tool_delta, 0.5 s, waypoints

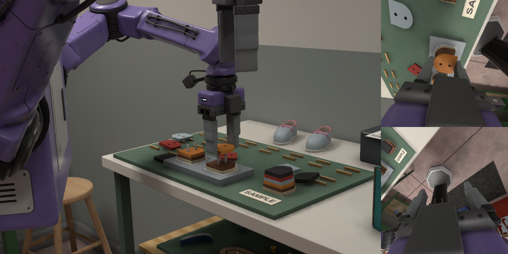R 61 96 769, 0 100 0, 15 0 -99, 94. L 56 332 1161, 0 100 1, -78 0 -63, 52. Camera 1274, -1 24 97, 100 4 0

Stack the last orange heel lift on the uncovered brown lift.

R500501500 L500500526500501500489
